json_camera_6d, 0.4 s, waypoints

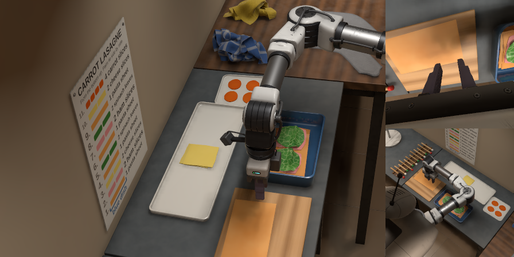R 165 145 1487, 8 76 64, 25 -64 73, 31. Base. Camera 1980, -9 -76 -64
{"arm": {"position": [0.165, 0.145, 1.487], "rotation": [-0.964, -0.099, 0.247, 0.252, -0.637, 0.729], "gripper": 0.031}, "base": [0.000, 0.000, 0.000]}

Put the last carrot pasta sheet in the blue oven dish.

{"arm": {"position": [0.153, 0.197, 1.536], "rotation": [-0.966, -0.095, 0.240, 0.243, -0.644, 0.725], "gripper": 0.031}, "base": [0.000, 0.000, 0.000]}
